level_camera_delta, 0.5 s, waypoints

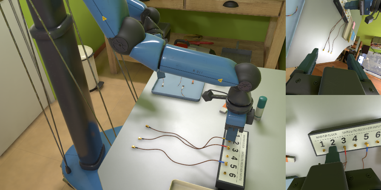R 232 620 524, 0 100 0, -34 0 -94, 0. L 30 526 762, 12 55 -83, -5 -83 -56, 80. Camera 1456, -4 64 77, 100 6 0

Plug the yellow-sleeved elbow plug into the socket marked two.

R503502498500500500500 L503500498500500500500
